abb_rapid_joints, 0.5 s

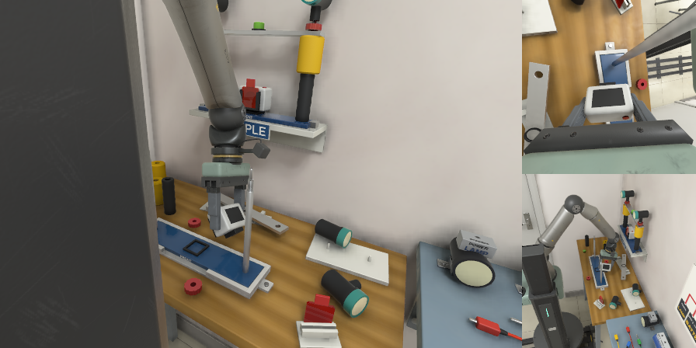R joints 83 33 1 112 -13 54 -70, 54 -407 84, -22 29 -93, 7 96 28, 72. Torso joints 516. Base. Camera -215 -5 394, 41 -83 -38, -88 -47 7
MoveAbsJ [83.1,32.9,0.8,112.2,-13.3,54.4,-70.3], vmax, fine, tool0;
g_MoveTo 71.7;
Set_torso [516.5];
Set_base [0.0,0.0,0.0];

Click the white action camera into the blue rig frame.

MoveAbsJ [90.6,35.2,10.2,111.4,-1.4,63.1,-81.5], vmax, fine, tool0;
g_MoveTo 61.4;
